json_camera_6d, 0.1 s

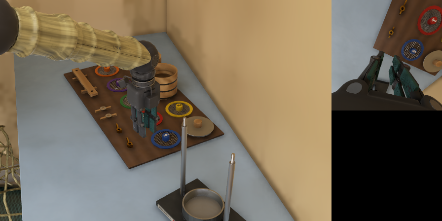R -61 46 1318, 0 81 59, 80 -36 49, 25. Base. Camera 942, 0 -81 -58
{"arm": {"position": [-0.061, 0.046, 1.318], "rotation": [-0.606, -0.466, 0.644, 0.795, -0.355, 0.491], "gripper": 0.025}, "base": [0.000, 0.000, 0.000]}

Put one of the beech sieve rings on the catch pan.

{"arm": {"position": [-0.060, 0.012, 1.358], "rotation": [-0.606, -0.469, 0.642, 0.795, -0.359, 0.489], "gripper": 0.025}, "base": [0.000, 0.000, 0.000]}
